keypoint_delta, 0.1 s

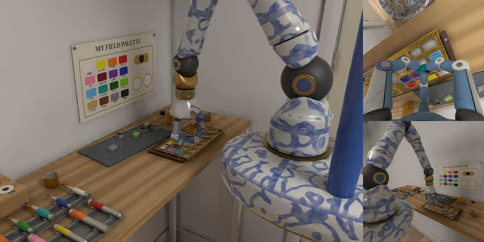R 13 440 919, 0 100 1, -100 0 3, 17, tips 0 -18 133, 12 7 132, -15 10 133. Base. Camera 474, 0 37 93, 100 -1 0

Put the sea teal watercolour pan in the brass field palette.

R500505500485501501515501501t500502499i500500499m503496498 B500500500
